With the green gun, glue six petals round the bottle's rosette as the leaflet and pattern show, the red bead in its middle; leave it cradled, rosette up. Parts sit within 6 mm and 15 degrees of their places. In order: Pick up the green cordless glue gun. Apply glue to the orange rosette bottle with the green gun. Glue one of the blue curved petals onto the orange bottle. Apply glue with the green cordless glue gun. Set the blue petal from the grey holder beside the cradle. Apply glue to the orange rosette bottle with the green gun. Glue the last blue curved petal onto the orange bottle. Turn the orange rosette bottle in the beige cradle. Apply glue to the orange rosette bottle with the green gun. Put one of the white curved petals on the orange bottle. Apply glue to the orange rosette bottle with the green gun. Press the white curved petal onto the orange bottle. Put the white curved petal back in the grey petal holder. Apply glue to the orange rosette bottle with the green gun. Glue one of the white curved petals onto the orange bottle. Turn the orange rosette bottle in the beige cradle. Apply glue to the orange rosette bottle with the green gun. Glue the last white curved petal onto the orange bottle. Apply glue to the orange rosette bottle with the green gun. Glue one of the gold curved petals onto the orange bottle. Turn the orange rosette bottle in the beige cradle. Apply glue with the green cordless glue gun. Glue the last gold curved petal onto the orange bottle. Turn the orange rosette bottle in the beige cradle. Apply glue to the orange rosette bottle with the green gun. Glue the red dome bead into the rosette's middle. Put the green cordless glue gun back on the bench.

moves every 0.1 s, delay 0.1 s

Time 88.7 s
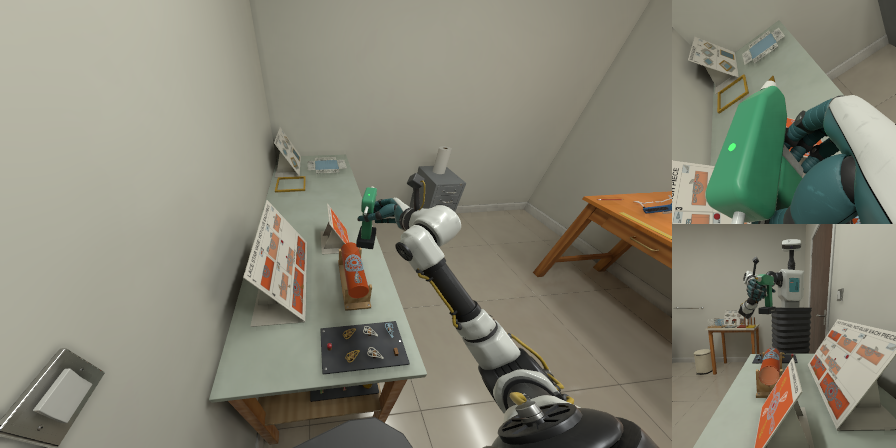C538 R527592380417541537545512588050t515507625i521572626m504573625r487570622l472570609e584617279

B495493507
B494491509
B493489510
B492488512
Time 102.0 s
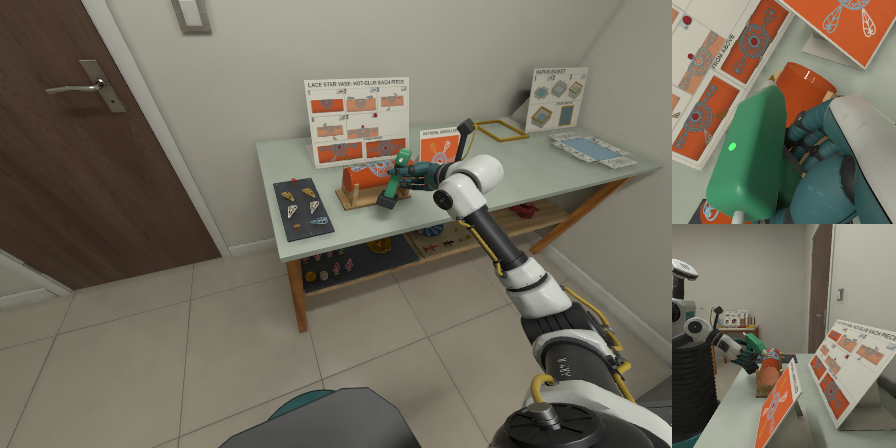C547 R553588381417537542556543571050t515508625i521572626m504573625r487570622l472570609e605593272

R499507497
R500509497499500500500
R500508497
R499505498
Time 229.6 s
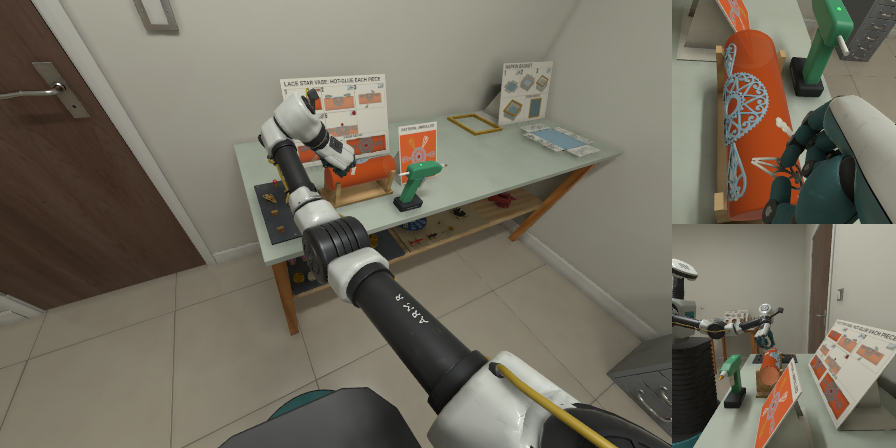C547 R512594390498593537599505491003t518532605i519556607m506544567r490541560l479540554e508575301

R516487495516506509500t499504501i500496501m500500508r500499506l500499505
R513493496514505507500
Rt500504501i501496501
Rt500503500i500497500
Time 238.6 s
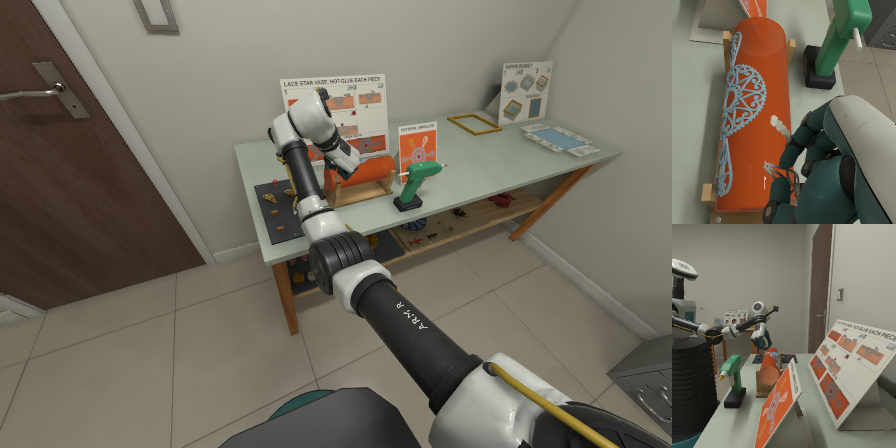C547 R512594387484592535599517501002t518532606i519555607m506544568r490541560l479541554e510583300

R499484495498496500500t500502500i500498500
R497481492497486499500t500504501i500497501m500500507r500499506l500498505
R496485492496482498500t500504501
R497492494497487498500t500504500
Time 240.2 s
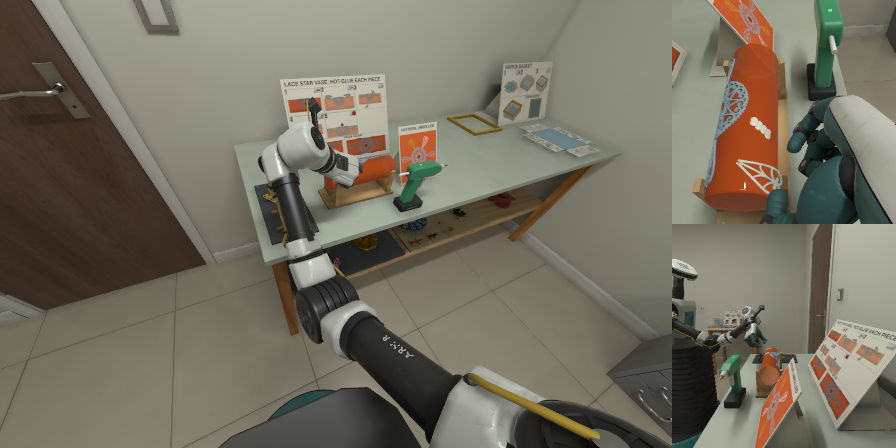C547 R511592380489577563599508508022t517521606i517572607m506544575r490540566l479539559e505599286

R499509499509504499500
R499506501
hold
hold
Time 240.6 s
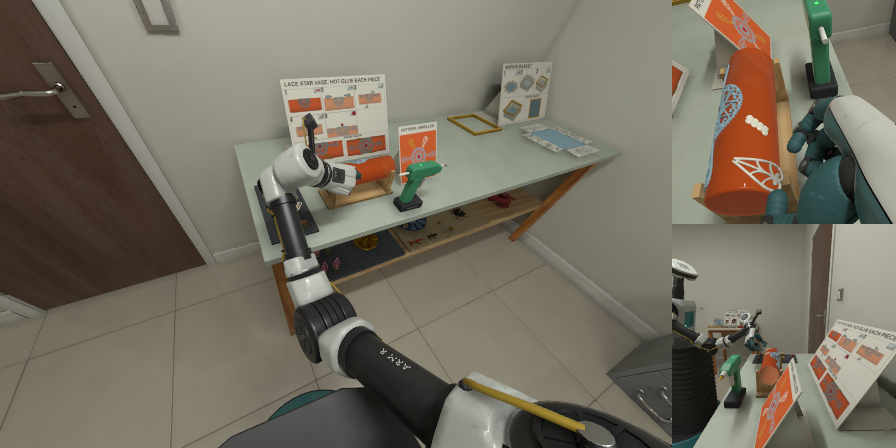C547 R511596380493570571600506504022t517521606i517572607m506544575r490540566l479539559e505604280

R499498499
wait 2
R499500500500500501500
R499502502500499502500t500502500i500498500
R499504504500499503500m500500499r500500499
R499505505500498503500t500501500i500499500r500500501
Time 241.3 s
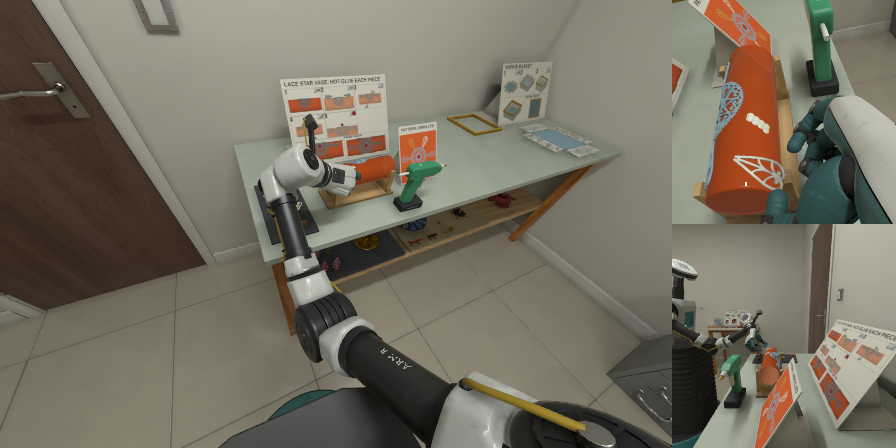C547 R511596381492570571600507504021t517522606i517572607m506544575r490540566l479539559e505604280

R499504505t500501500i500499500r500500499
R499502504t500500501r500500501
R499500502501500501500m500500501
hold
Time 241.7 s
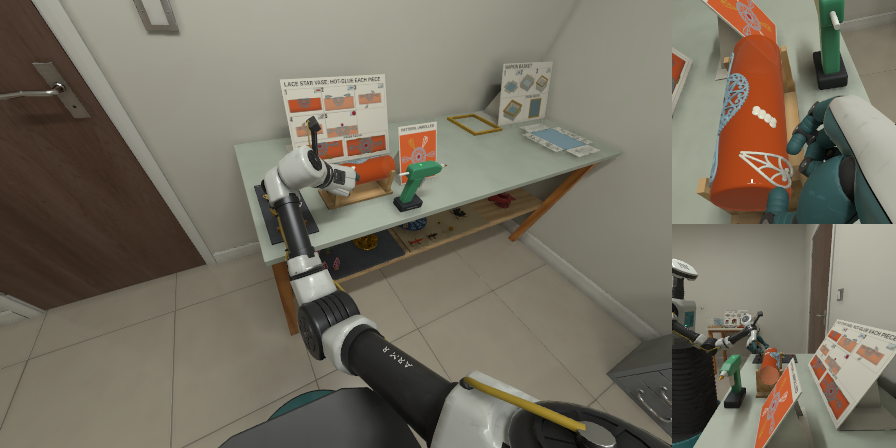C547 R511599383489570570599510506019t517523606i517570607m507544574r490540566l479539559e506605281

R500498498500500500500
R500498498t500500499
Rt501505499i501495500
hold
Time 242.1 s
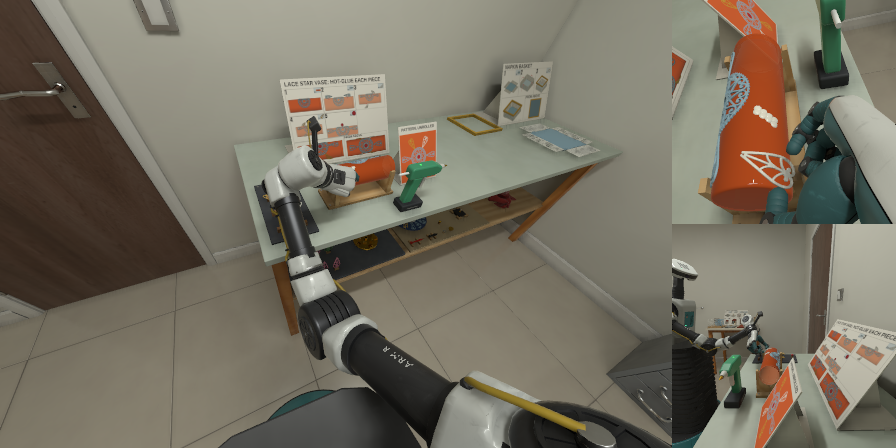C547 R511599383488570571599511506019t517523606i517570607m506544575r490540566l479539559e506605281

Ri500495500
Rt500502500i500495500
Rt500498500i499500500
Rt499499499i500499499m500500498r500500498l500501499
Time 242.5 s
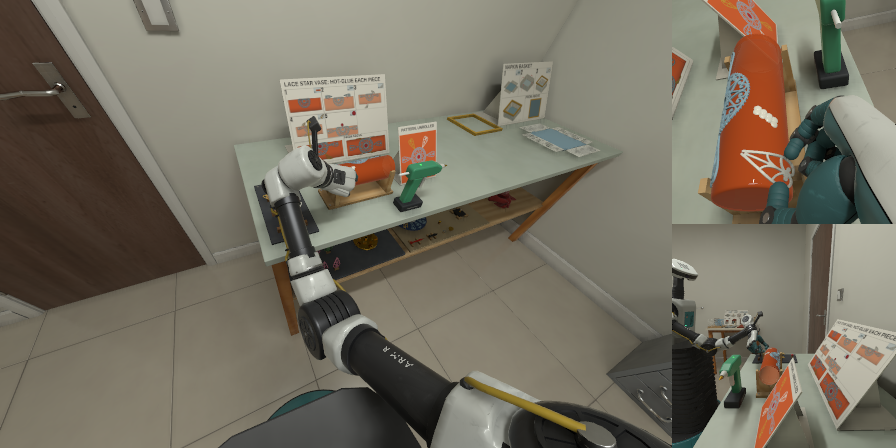C547 R511599383489570571599511506012t518527606i517565608m507544575r490540566l479539559e506605281

Rm500500497r500500497l501501498
Rt500502500i501497500m500500497l501500497
Rm500500497r500500497l500500498
Ri500498500m500500497l500501498
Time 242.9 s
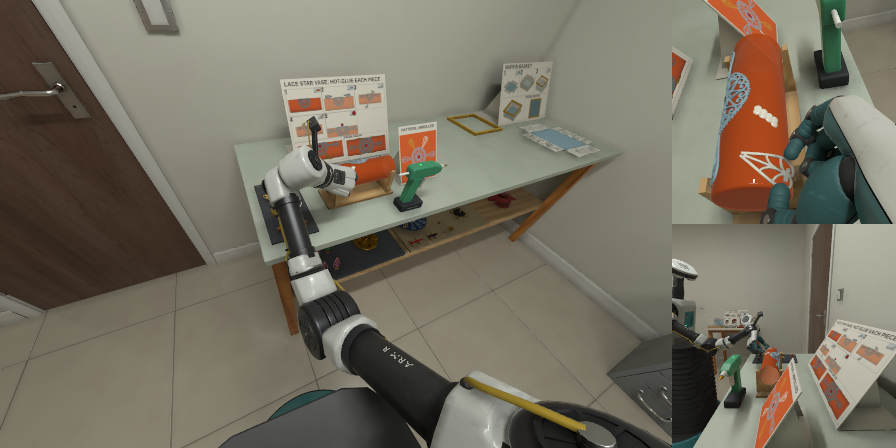C547 R511599383489570571599511506012t517527606i518564608m507544572r490540564l479539557e506605281

Ri500497499m500500497r500501498
hold
Rr500501499
R499497499
R500496498
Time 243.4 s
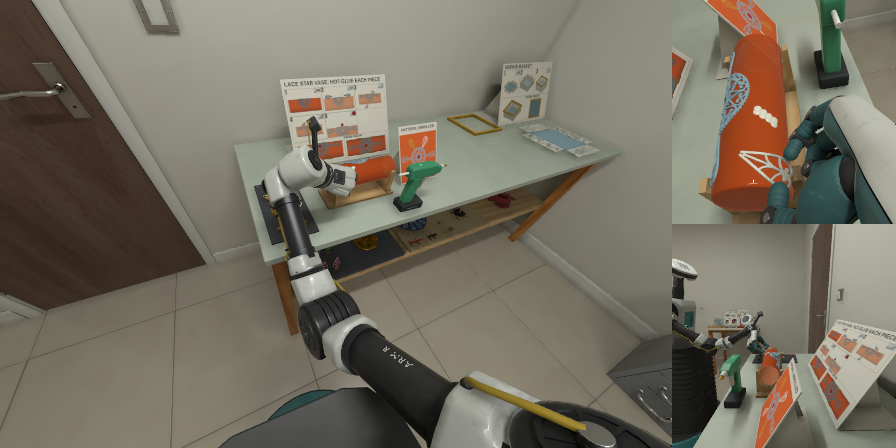C547 R511599383488570571599511506012t518527607i518564608m507544568r490541561l479540555e506605281

R500495498
R500495497
R499495497
R499496498
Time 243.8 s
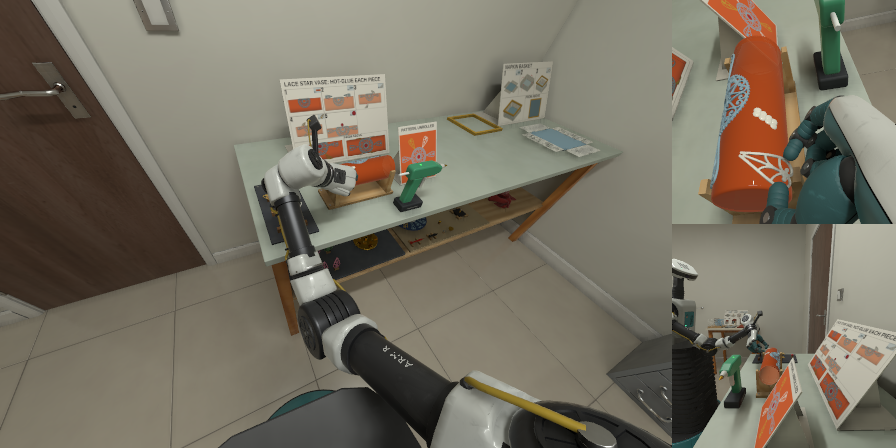C547 R511598383488570571599511506012t518527607i518564608m507544568r490541561l479540555e506604281

hold
hold
R500495498
R500492497
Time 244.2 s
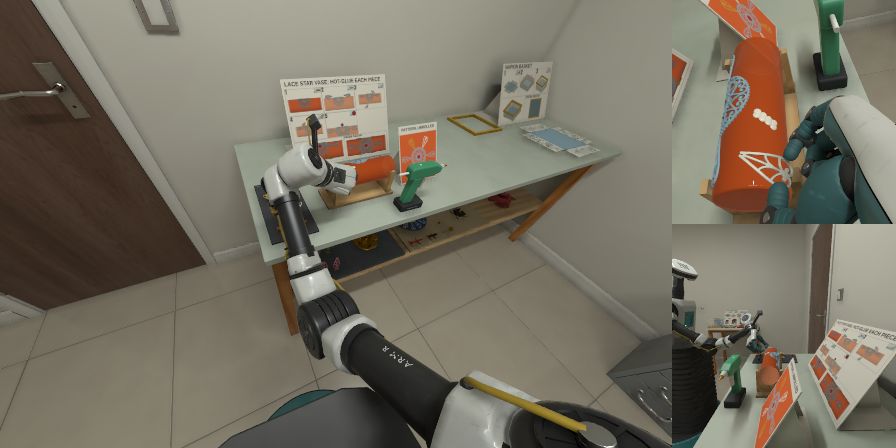C547 R511597383489570571599511506012t518527607i518564608m507544568r490541561l479540555e506604281

R501486497499500501500
R502481498497500501500
R500478498495500501500
R497480497494500500500
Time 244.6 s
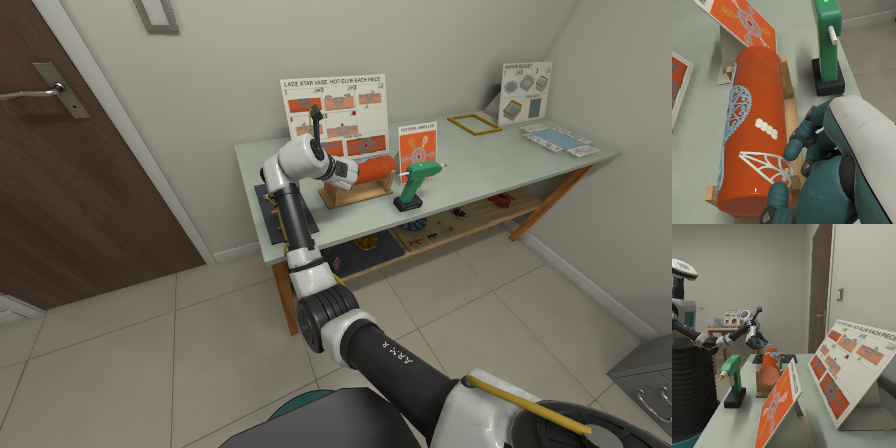C547 R511592382488571569599512505012t518527607i518564608m507544568r490541561l479540555e506602283

R493485495495500500500
R492491495497500499500
R494495496
hold
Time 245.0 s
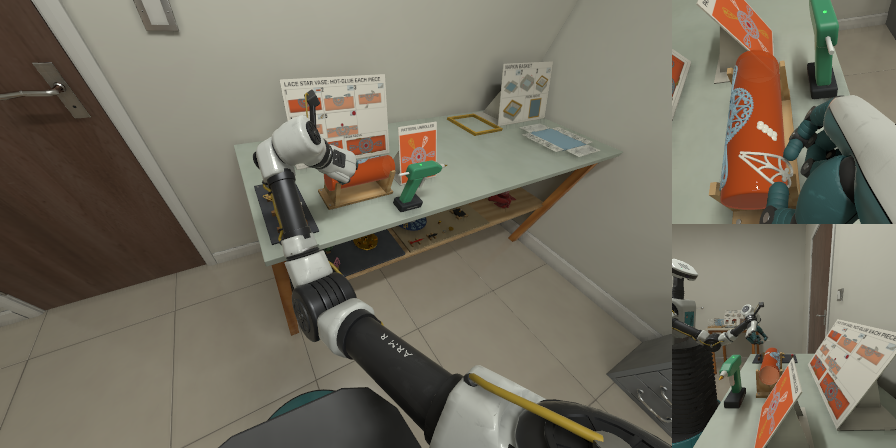C547 R509588381488575565599512505012t518527607i518564608m507544568r490541561l479540555e504597286

R499498498
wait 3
R499497499t499501499
R499491499e501492501
R500482498e502482500
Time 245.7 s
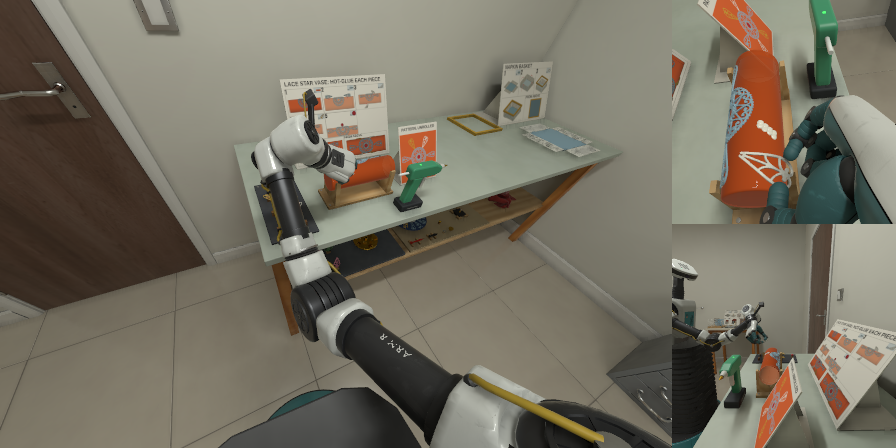C547 R509587380488575565599512505012t518527607i518564608m507544568r490541561l479540555e503597286

R500472498e503473499
R500469497e504469499
R500472498e504470499
R500476499e504472498
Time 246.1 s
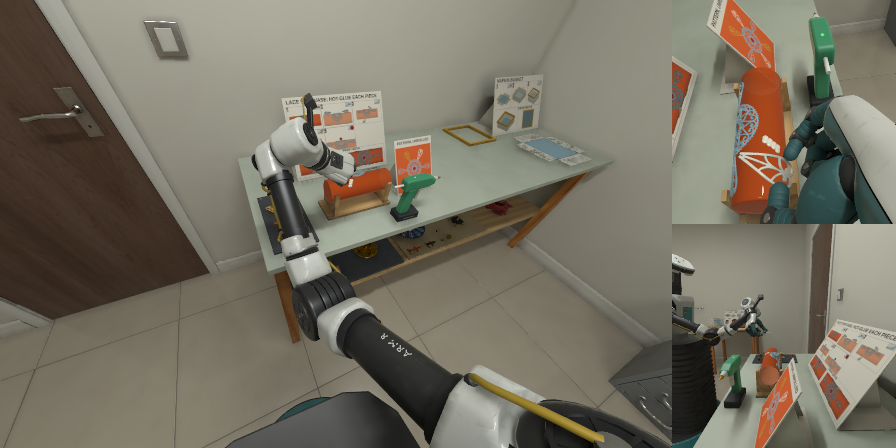C545 R507586384488575565599512505012t517527607i518564608m507544568r490541561l479540555e502597290

R499480500e504474498
R499482500e504475497
R499487499e505477496
R500494499
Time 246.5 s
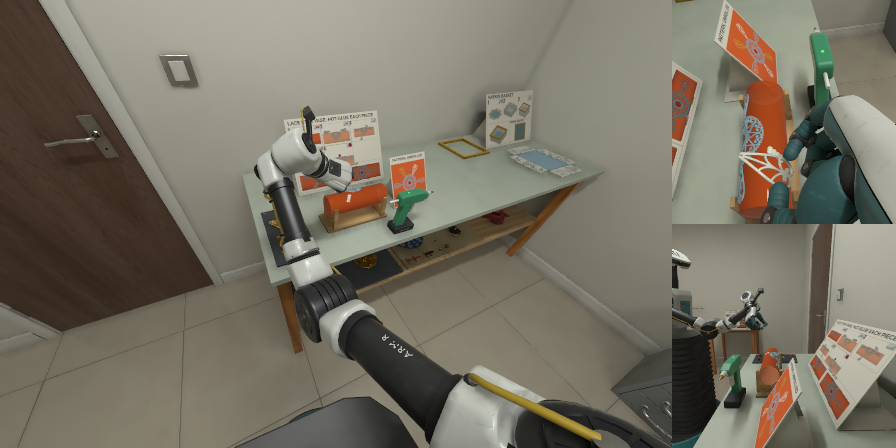C543 R505589389488575564599512505012t517527607i518564608m507544568r490541561l479540555e502597293

hold
hold
hold
hold
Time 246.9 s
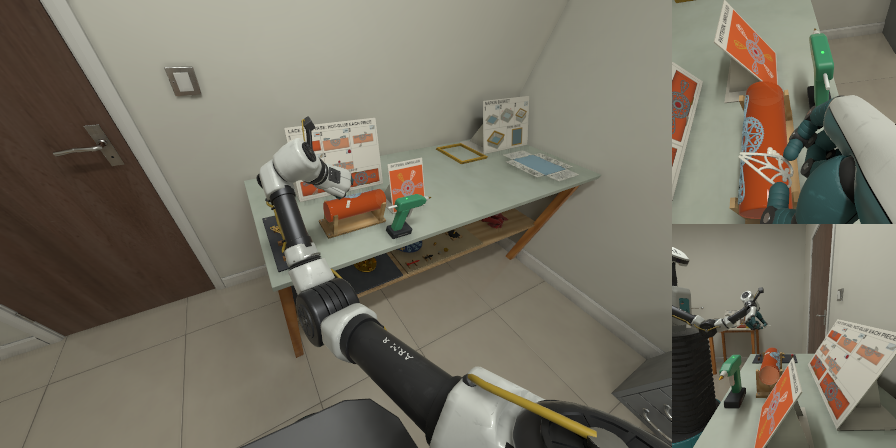C543 R505592390488576564599512505012t517527607i518564608m507544568r490541561l479540555e502597293

R499496498
B500505500
B499518500
B498531500
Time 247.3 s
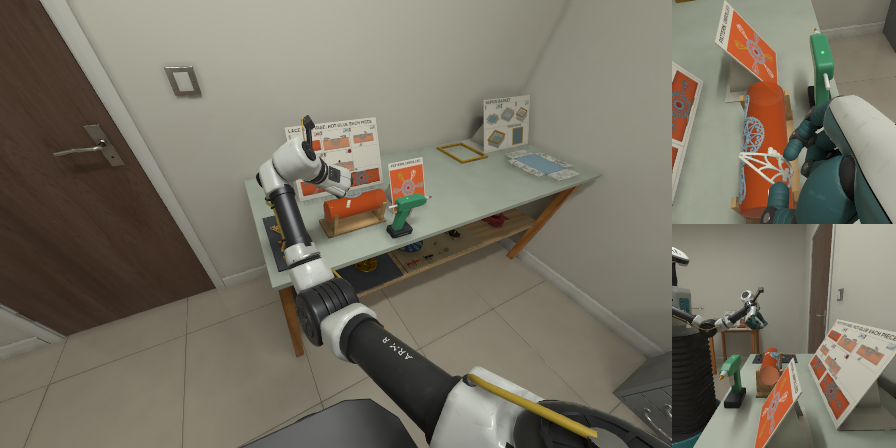C543 R504592390488576564599512505012t517527607i518564608m507544568r490541561l479540555e502597293

B497538500
B498533500
B499521500
hold
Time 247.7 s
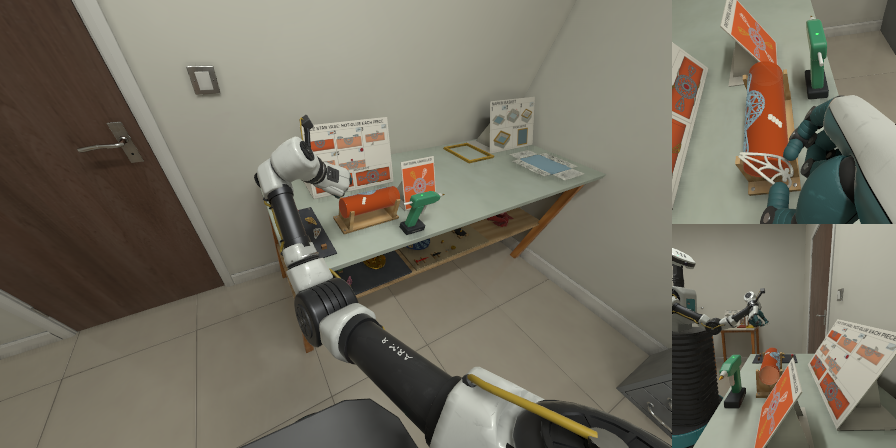C542 R505591390488575565599511505012t517527607i518564608m507544568r490541561l479540555e505597295

hold
hold
hold
R494497496500500500500
